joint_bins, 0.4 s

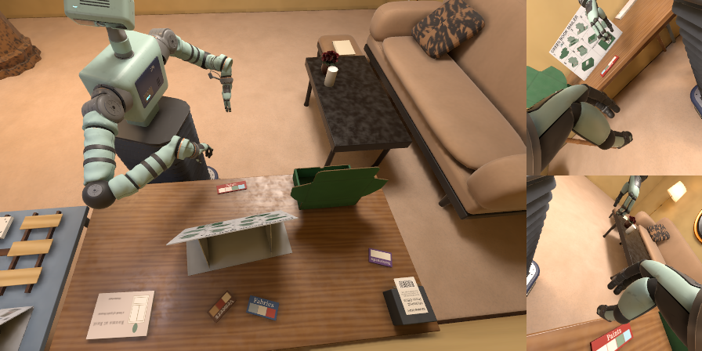R joints 36 74 -41 133 92 -62 12, 357 -175 904, -1 0 -100, 39 92 0, 29, tips 13 18 104, 18 60 105, 3 61 105. L joints 19 46 -14 133 97 -98 14, 356 168 903, 1 0 -100, -39 92 0, 35, tips 13 -15 104, 18 -63 105, 4 -63 105. Torso joints 242. Base. Camera 746 -748 1769, -11 53 -84, 97 23 2

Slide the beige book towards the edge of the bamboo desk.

128 128 128 128 128 128 128 93 128 128 128 128 128 128 128 128 128 128 128 128 128 128 128 128 110 128 128 128 128 128 128 128 128 128 128 95 98 142
